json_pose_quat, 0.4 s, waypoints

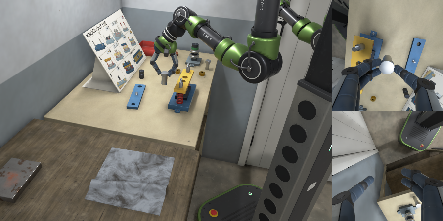R 446 -300 168, 0 0 -100, -50 87 0, 60, tips 0 -39 145, 12 38 146, -12 38 146. L 399 328 151, 1 0 -100, 54 84 0, 25, tips 0 21 145, 12 -21 146, -12 -20 146. Base. Camera -510 874 671, 70 -44 -56, -50 -86 4
{"right": {"position": [0.446, -0.300, 0.168], "rotation": [0.001, -0.258, 0.966, 0.002], "gripper": 0.060, "thumb": [0.000, -0.039, 0.145], "index": [0.012, 0.038, 0.146], "middle": [-0.012, 0.038, 0.146]}, "left": {"position": [0.399, 0.328, 0.151], "rotation": [0.003, 0.284, 0.959, -0.001], "gripper": 0.025, "thumb": [0.000, 0.021, 0.145], "index": [0.012, -0.021, 0.146], "middle": [-0.012, -0.020, 0.146]}, "base": [0.000, 0.000, 0.000]}

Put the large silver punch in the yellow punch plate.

{"right": {"position": [0.446, -0.301, 0.167], "thumb": [0.000, -0.040, 0.145], "index": [0.012, 0.037, 0.146], "middle": [-0.012, 0.037, 0.146]}, "left": {"position": [0.404, 0.222, 0.174], "rotation": [0.003, 0.354, 0.935, -0.012], "gripper": 0.010, "thumb": [0.000, 0.011, 0.141], "index": [0.012, -0.012, 0.144], "middle": [-0.012, -0.012, 0.144]}}
